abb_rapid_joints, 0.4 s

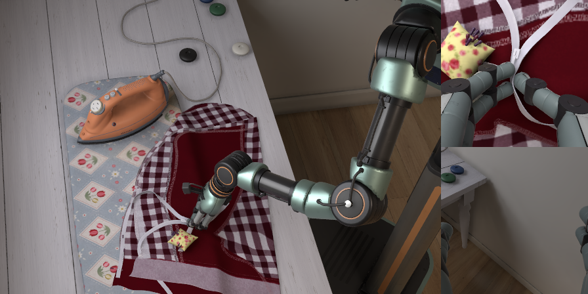R joints -47 21 137 -37 -42 127, 378 -349 258, 85 -31 -43, -16 -92 35, 126, tips 0 -75 146, 12 74 147, -12 74 147. L joints -21 42 94 -154 57 -52, 368 502 47, 28 20 -94, 48 -88 -4, 0, tips 0 8 145, 12 -8 147, -12 -8 147. Torso joints 853. Camera -117 1361 1650, 28 -54 -79, -84 -54 8
T_ROB_R: MoveAbsJ [-46.6,21.1,137.3,-37.4,-41.7,127.4], vmax, fine, tool0;
T_ROB_R: g_MoveTo 126.1;
T_ROB_R: Set_thumb [0.0,-74.9,145.6];
T_ROB_R: Set_index [11.5,73.6,146.7];
T_ROB_R: Set_middle [-11.5,73.6,146.7];
T_ROB_L: MoveAbsJ [-21.5,41.5,94.2,-154.2,56.8,-52.3], vmax, fine, tool0;
T_ROB_L: g_MoveTo 0.0;
T_ROB_L: Set_thumb [0.0,7.7,145.4];
T_ROB_L: Set_index [11.5,-7.7,146.9];
T_ROB_L: Set_middle [-11.5,-7.8,146.9];
Set_torso [852.9];

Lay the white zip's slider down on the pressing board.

T_ROB_L: MoveAbsJ [-22.2,43.6,96.9,-153.2,58.4,-50.5], vmax, fine, tool0;
T_ROB_L: Set_thumb [0.0,-1.4,142.2];
T_ROB_L: Set_index [11.5,1.5,144.1];
T_ROB_L: Set_middle [-11.5,1.8,144.3];
